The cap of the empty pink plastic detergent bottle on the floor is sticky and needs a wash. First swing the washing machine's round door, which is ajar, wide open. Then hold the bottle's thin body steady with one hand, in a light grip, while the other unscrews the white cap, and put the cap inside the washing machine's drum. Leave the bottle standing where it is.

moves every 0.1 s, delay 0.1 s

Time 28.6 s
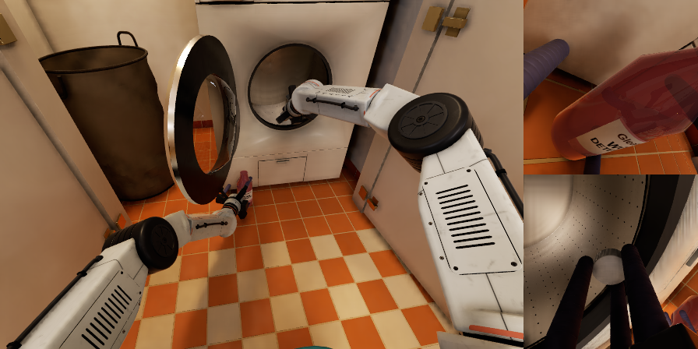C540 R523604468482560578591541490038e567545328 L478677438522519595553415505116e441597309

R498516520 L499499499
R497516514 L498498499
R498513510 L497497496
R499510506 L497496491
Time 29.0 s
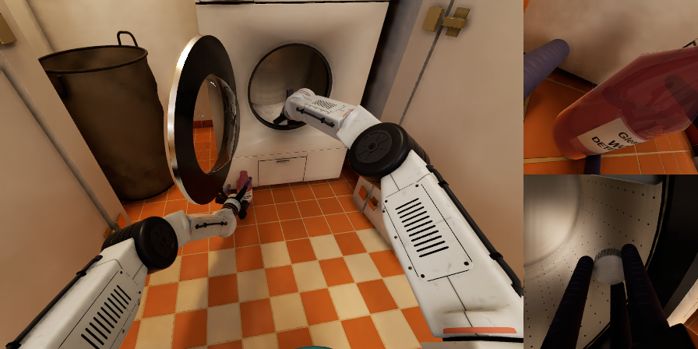C540 R522610478487555582590541487038e556560331 L478677438522520595553415505116e441597309

R500505502 L496495483
L494493476
L492492471
L493492469
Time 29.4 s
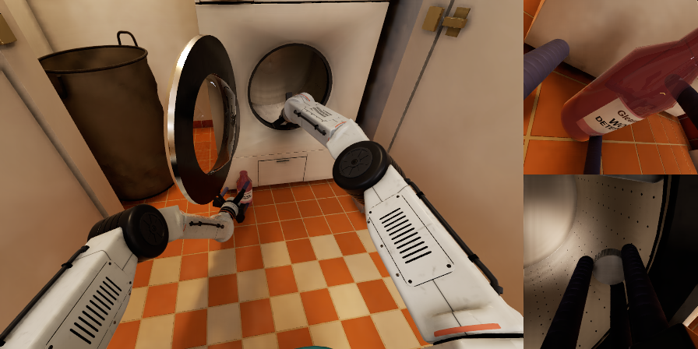C540 R522613480487555582590541487038e552568332 L476676430522520595553415505116e437588311

L493492468
L492492468
L493493470
R501499498 L493494474
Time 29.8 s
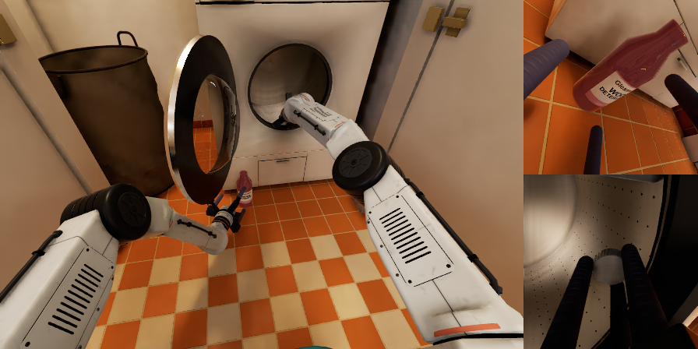C540 R522613480487555582590541487038e552568332 L473673416522520595553415505116e432576312

L495495481
L498496488
L499498494
hold
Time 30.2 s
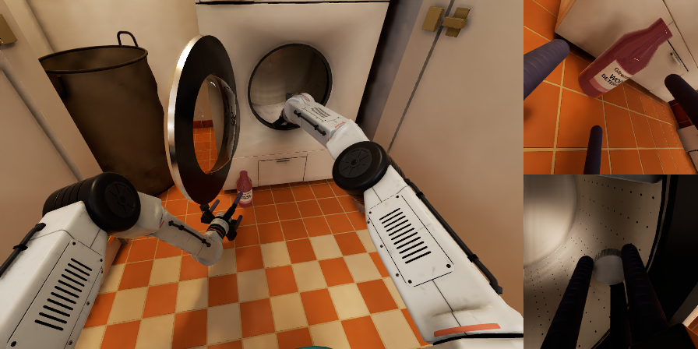C540 R522613480487555582590541487038e552568332 L471671407523520595553415505116e430570311

hold
hold
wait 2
R500497496
hold
